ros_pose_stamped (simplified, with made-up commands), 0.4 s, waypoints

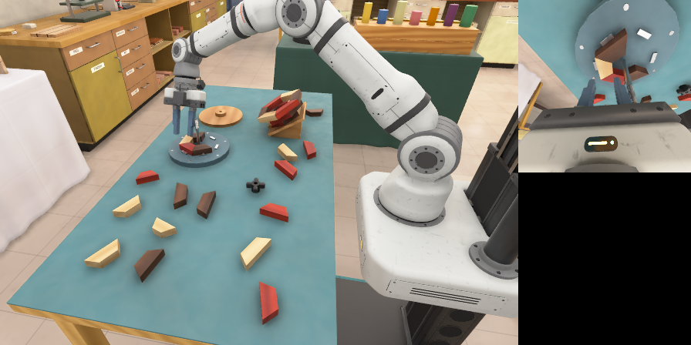R 693 -126 69, 2 43 -90, -100 5 0, 34. Base. Camera 313 629 513, 16 -79 -59, -98 -19 0
pose: {position: {x: 0.6929, y: -0.1261, z: 0.0685}, orientation: {x: -0.673, y: 0.706, z: 0.152, w: 0.157}}
gripper: {position: 0.0339}
base: {forward: 0.0000, left: 0.0000, turn_left: 0.000}

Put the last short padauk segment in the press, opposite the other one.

pose: {position: {x: 0.7185, y: -0.0393, z: 0.0873}, orientation: {x: -0.477, y: 0.852, z: 0.108, w: 0.189}}
